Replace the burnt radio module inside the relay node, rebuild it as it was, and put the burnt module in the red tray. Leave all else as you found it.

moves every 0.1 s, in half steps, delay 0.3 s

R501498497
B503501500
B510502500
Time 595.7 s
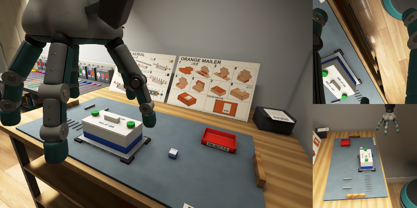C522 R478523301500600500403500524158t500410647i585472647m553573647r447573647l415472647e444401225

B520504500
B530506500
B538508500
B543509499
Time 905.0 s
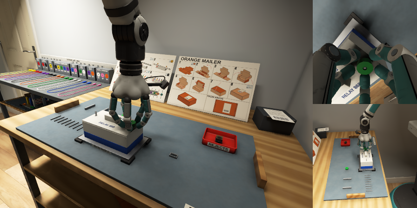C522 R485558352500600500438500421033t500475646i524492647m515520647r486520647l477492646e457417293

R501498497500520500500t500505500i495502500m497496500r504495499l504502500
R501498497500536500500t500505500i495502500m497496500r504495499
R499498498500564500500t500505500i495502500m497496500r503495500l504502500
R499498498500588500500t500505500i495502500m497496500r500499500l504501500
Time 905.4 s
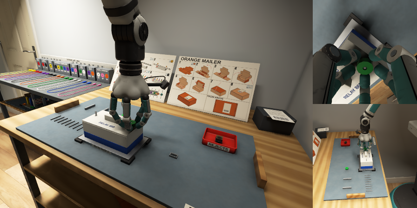C522 R485558352500600500434500425029t500477646i522493647m513518647r487518647l478493646e457416293

R501498497501600502500t500499500i499500499m497496500l505501500
R501500497501602502500t500503498i494502497m497496497r504494497l504501498
R499500498500602500500t500509495i487504493m493490493r509488493l511503494
R499498498500604500500t500514493i481507489m489486489r512483489l517504489
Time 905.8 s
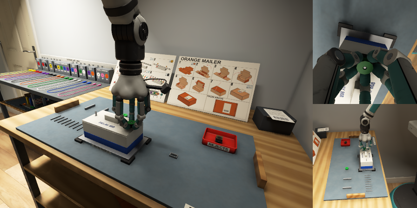C522 R485558352500600500405500469022t500481647i519494648m511515648r489516648l481494647e457416293

R501498497500604500500t500514493i481507488m488486489l518504489
R501498497500602500500
R501498497500602500500l517503490
R501496497500604500500i482506489
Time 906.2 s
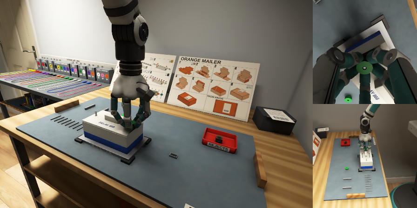C522 R485558352500600500411500545019t500482646i517494647m511513646r490514647l483496646e457416293

R501496497500604500500r512485489
R499498498500602500500
R499496498501602502500
R501496497501602502500
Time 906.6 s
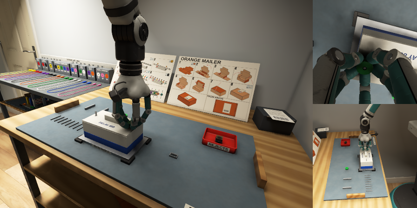C522 R485558352500600500468500595018t500482646i517495647m511513646r490514647l483496646e457416293

R501498497500602500500
R499496498500604500500i482505490m488487490l518502490
R499496498500604500500
R499496498500602500500
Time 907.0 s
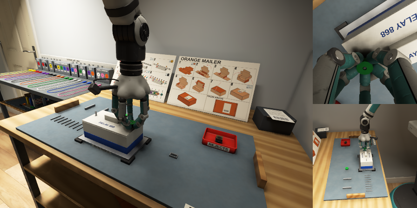C522 R485558352500600500544500590018t500482646i517495647m511513646r490514647l483496646e457416293

R499496498500602500500
R499496498500604500500
R499496498500604500500
R499496498502602499500
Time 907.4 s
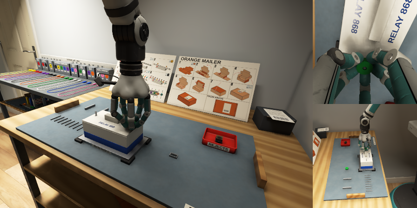C522 R485558352500600500594500533019t500482646i517495647m511513646r490514647l483496646e457417293

R499496498502602499500
R499496498500602500500m487488490l518501490
R499496498500604500500
R499496498500604500500
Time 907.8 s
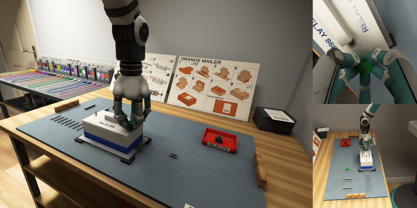C522 R485558352500600500590500457019t500482646i517495647m511513646r490514647l483496646e457416293

R499496498500602500500
R499496498500598500500
R499496498502580499500
R500496500502558499500
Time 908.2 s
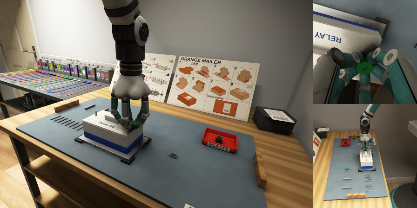C522 R485558352500600500534500406019t500482646i517495647m510514646r490514647l483495646e457417293

R500496500500532500500t500511494i484503491m489490492r511488491l515500492
Rt500510495i486503493m490491493r510489493l514500493
Rt500511494i484503491m489490492r511488491l515500492
Rt500513493i482504490m487488490r512486490l517501490
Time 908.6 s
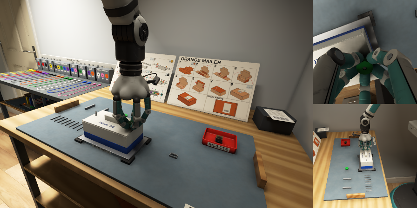C522 R485558352500600500481500402019t500482646i517495647m510514646r490514647l483495646e457416293

Rt500510494i485503492m490490492r510489492l514501492
Rt500503499i495501498m497497498r503496498l505500498
R499496498500496500500t500499500i501500500m500501500r500501500l499500500
R499496498500488500500r500501500
R499498498500478500500t500499500m500501500r500501500
R501498497500460500500i500499500r500501500l499499500
R501498497500440500500t500497500i502498499m502502499r499502499l497499500
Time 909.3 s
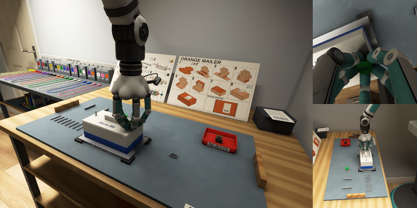C522 R485558352500600500480500402021t500481647i519494648m511515647r490515647l482495646e457416293

R501498497501420502500t500495500i505497499m503504499r496505499l495498500
R499498498501406502500i504498500m503503500
R501498497500400500500i502499500r498503500
R501498497502398499500r499500500
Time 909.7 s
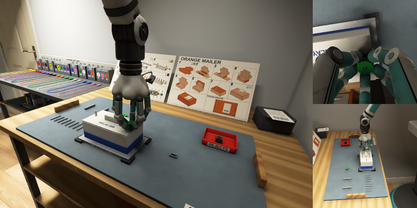C522 R485558352500600500510500400025t500480647i520494647m512516647r488517648l480494646e457416293

R499498498502398499500r500499500
R499500498500398500500
R501500497500398500500
R501498497500398500500
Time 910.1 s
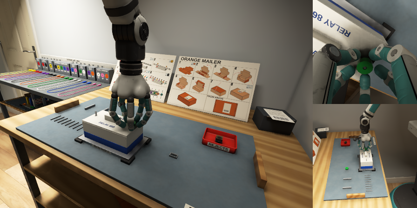C522 R485558352500600500574500433033t500475647i523492647m514519647r485520647l476493646e457416293

R501498497500398500500
R499498498500398500500
R499498498500398500500
R501498497500398500500
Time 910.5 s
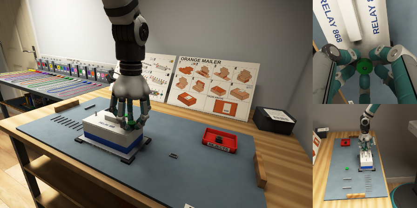C522 R485558352500600500600500504033t500475647i523492647m514519647r485520647l476493646e457416293

R501498497500398500500
R501498497500398500500
R499498498500398500500
R499498498500398500500
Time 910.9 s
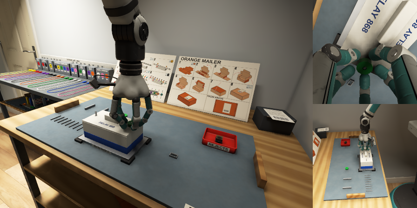C522 R485558352500600500568500573033t500475647i523492647m514519647r485520647l476493646e457416293

R499498498500398500500
R501498497500398500500
R501500497500398500500
R501500497502398499500
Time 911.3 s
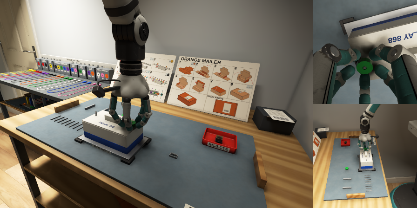C522 R484558352500600500498500600033t500475647i523492647m514519647r485520647l476493646e457416293

R499498498502398499500
R499498498500398500500
R501498497500398500500
R501498497500398500500
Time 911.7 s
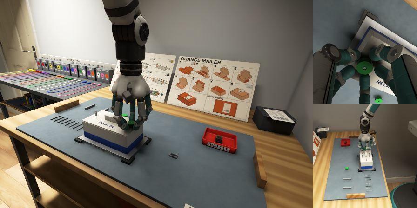C522 R485558352500600500428500570033t500475647i523492647m514519647r485520647l476493646e457416293

R501498497500398500500
R499498498500398500500
R499498498502398499500
R501498497502412499500
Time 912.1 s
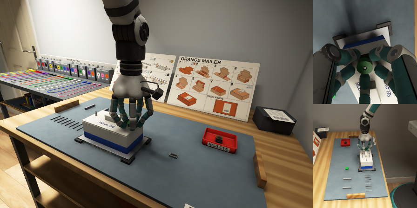C522 R485558352500600500400500500033t500475647i523492647m514519647r485520647l476493646e457416293

R501498497500436500500
R501498497500462500500
hold
hold
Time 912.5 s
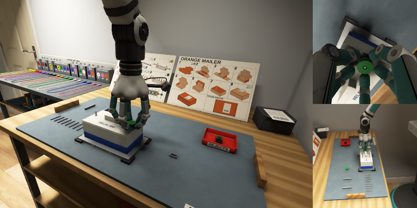C522 R485558352500600500426500433033t500475647i523492647m514519647r485520647l476493646e457416293

R499498498500504500500t500501500i499501500m499500500r501499500
R500500500500510500500t500505500i496502500m497497500r503497500l503501501
R502500499500520500500t500506500i495502500m497496500r503496500l504501501
R501498497500536500500t500506500i495502500m497496500r503496500l505501500
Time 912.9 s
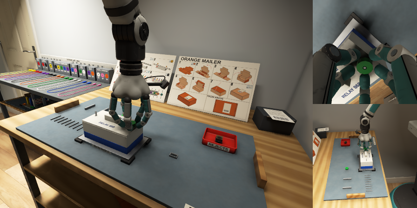C522 R485558352500600500439500421033t500475647i523492647m514519647r485520647l476493646e457416293

R501498497500564500500t500506500i494502500m497495500r503496500l506502500
R499498498500590500500t500502500i499500500m497495500r501499500l506502500
R499498498500600500500t500500499m499500499l503501499
R499500498500602500500t500507496i491504495m494494495r505492495l507502495
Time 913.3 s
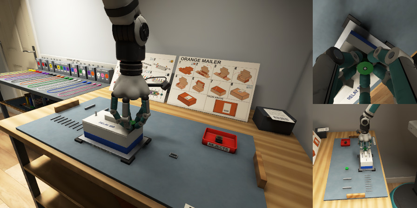C522 R485558352500600500427500432024t500481647i519494647m512516647r488517647l479494647e457416293

R499500498500604500500t500512494i484506491m490488491r509487492l513504492
R499498498500604500500t500515492i480508488m487484489r511484489l518505489
R499498498500602500500
R499496498500602500500l518504490
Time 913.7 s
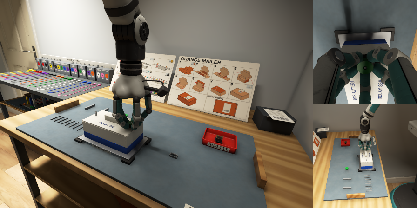C522 R485558352500600500400500497021t500482647i518493647m512515647r489515647l482495647e457417293

R499496498500602500500
R499496498502604499500
R500496500502604499500
R500496500500602500500
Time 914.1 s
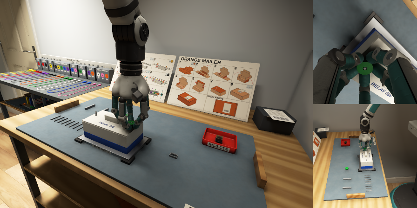C522 R485558352500600500427500568019t500483647i517494647m511514647r489514646l483495646e457417293

R500496500500602500500
R502496499500602500500m488486490r512486490l518503490
R501496497501604502500
R501496497502604499500
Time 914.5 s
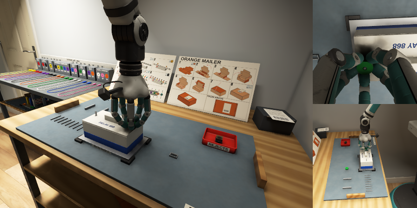C522 R485558352500600500496500600019t500483647i517494647m511514647r489514646l483495646e457417293

R502496499502602499500
R500496500500602500500
R501496497500604500500
R501496497500604500500
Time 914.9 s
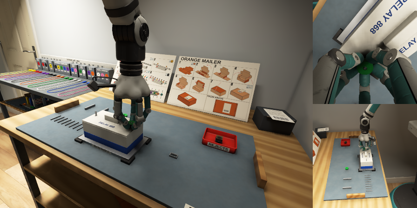C522 R485558352500600500568500573019t500483647i517494647m511514647r489514646l483495646e457416293

R501496497500602500500
R501496497500602500500
R501496497500602500500
R501496497502604499500i481506489m488486489r513487490
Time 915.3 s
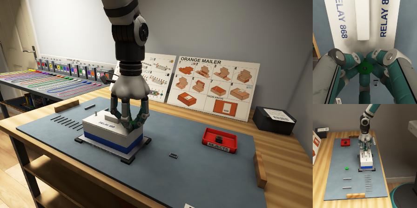C522 R485558352500600500600500504019t500483647i517494647m511514647r489514646l483495646e457417293

R501496497502604499500
R501496497500602500500
R501496497500602500500
R499496498500600500500
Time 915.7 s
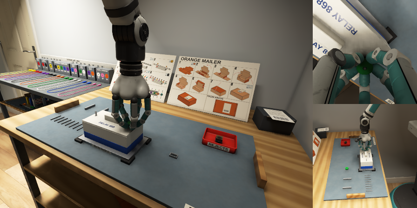C522 R485558352500600500574500433019t500483647i517494647m511514647r489514646l483495646e457416293

R499496498500582500500
R501496497500558500500i481507489l519502490
R501496497500530500500t500512494i484507491m489488491r511489492l516502491
Rt500510495i487506493m491490493r509491494l514501493
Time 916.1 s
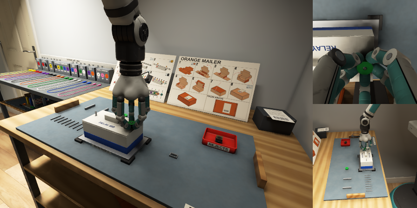C522 R485558352500600500506500400019t500483647i517494647m511514647r490514646l483495646e457417293

hold
Ri486505492
hold
hold
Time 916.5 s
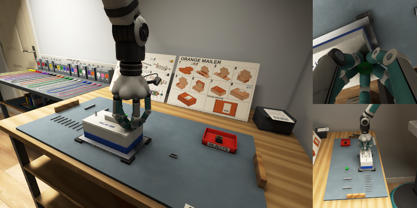C522 R485558352500600500479500402019t500483647i517494647m511514647r489515647l483494647e457417293

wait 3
Rt500505498i493503497m495495497r505495497l507501497
R501496497500498500500t500501500i499500500m500499500r500499500l501500500
R501496497500490500500t500499500i501500500m500501500r500501500l499500500
R501496497500478500500m500501499
R501498497500460500500t500499499i501500499m500501499r500501499l500500499
R501498497500442500500m501501499r500501499l499500499
R501498497501420502500t500495499i504498499m503503500r498504499l495498499
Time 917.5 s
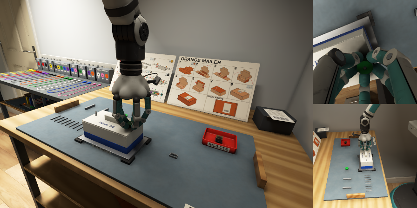C522 R485558352500600500483500401022t500482648i518493648m512515647r488515647l481494647e457417293

R501498497501406502500t500494499i505498500m503504500r497505499l495498500
R499498498502400499500i504499500r498503500
R499498498502398499500t500498500l499500500
R499498498500398500500
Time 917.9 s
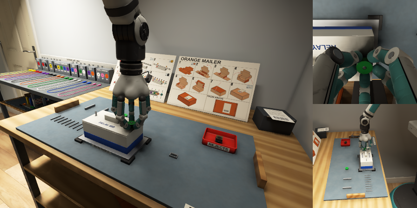C522 R485558352500600500526500403026t500479647i520493647m513517646r487517646l480493646e457416293

R501498497500398500500t500501500
R501498497500398500500
R501498497500398500500
R499500498500398500500
